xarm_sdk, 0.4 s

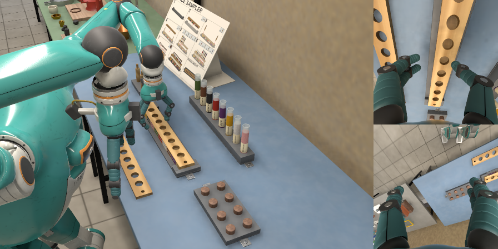R 328 -292 344, 0 0 -100, 0 100 0, 126, tips 0 -75 146, 12 74 147, -12 74 147. L 347 244 64, 0 -2 -100, 88 47 -1, 62, tips 0 40 145, 12 -39 147, -12 -39 147. Base. Camera 459 -883 856, -1 81 -58, 100 0 -1
right.set_servo_cartesian([328.3, -292.1, 343.8, -180.0, 0.0, -180.0])
right.set_gripper_position(850)
right.move_thumb(0.0, -74.9, 145.6)
right.move_index(11.5, 73.6, 146.7)
right.move_middle(-11.5, 73.6, 146.7)
left.set_servo_cartesian([347.4, 243.9, 64.3, -179.6, 0.8, 118.0])
left.set_gripper_position(415)
left.move_thumb(0.0, 40.1, 145.0)
left.move_index(11.5, -38.7, 146.7)
left.move_middle(-11.5, -38.6, 146.7)
base.move(0.0, 0.0, 0.0)

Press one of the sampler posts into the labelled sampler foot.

right.set_servo_cartesian([327.7, -293.0, 343.8, -180.1, 0.0, -180.0])
left.set_servo_cartesian([346.9, 243.2, 64.7, -179.7, 0.8, 118.0])
left.set_gripper_position(423)
left.move_thumb(0.0, 40.8, 145.0)
left.move_index(11.5, -39.7, 146.7)
left.move_middle(-11.5, -39.6, 146.7)
base.move(-17.7, -48.1, 11.5)
